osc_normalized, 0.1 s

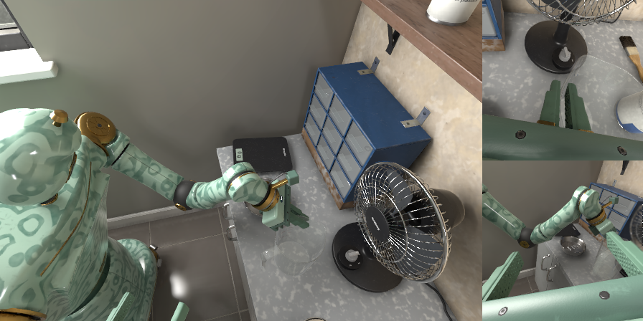R 437 -174 967, 28 94 -17, 89 -20 41, 110. L 741 51 826, 76 -14 -64, -12 -99 7, 8. Camera 586 -260 1474, -1 62 -79, 100 1 0

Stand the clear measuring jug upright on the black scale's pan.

[0.000, 0.000, 0.000, 0.000, 0.000, 0.000, -1.00, 0.000, 0.000, 0.000, 0.000, 0.000, 0.000, 1.00]
